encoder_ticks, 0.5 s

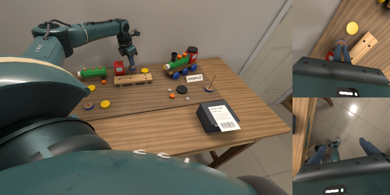R joints 79 65 -69 116 90 -102 50, 402 -288 211, 1 -1 -100, 1 -100 1, 110. L joints 77 63 -87 58 94 -69 -22, 537 532 85, 19 -5 -98, -26 -96 0, 5. Torso joints 403. Base. Head 40 49. Camera 89 51 528, 51 42 -75, 64 -77 0
2946,2783,1263,3369,3069,888,2618,110,2926,2762,1056,2704,3113,1264,1803,5,403,0,0,2048,2503,2602

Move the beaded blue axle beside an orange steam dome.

2945,2783,1263,3369,3068,889,2618,110,2969,2803,1008,2985,3036,1266,2089,0,404,0,0,2048,2502,2602
